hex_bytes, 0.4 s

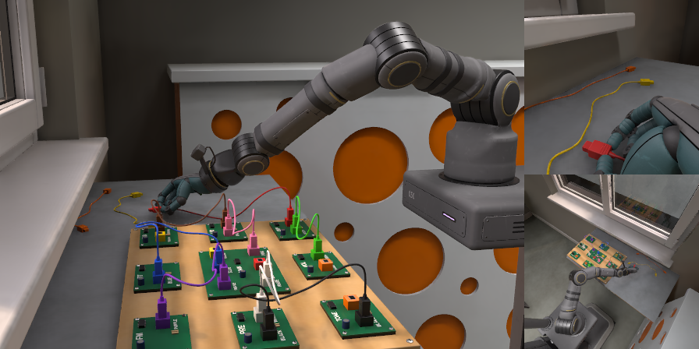R -201 319 1091, -65 68 -34, -46 0 89, 3, tips 15 28 90, 16 49 92, 6 37 58. Base. Camera 1133, 0 22 98, 100 1 0

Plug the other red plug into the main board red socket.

84B8027B6800800800FFF8007F48077FA8138078008007EC800800800
